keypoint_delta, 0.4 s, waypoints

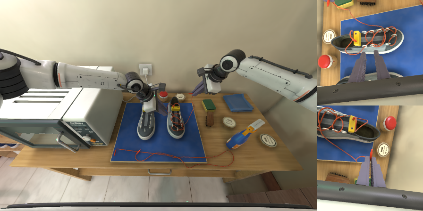R 202 422 463, -21 91 36, 0 -36 93, 5. L 32 467 370, 47 86 18, 7 16 -98, 22. Base. Head 0 49. Camera 609, 0 75 66, 100 0 0

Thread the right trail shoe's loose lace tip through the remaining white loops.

R495583488465498430459511423 L560503501485505526478503514 B500500500 E500500
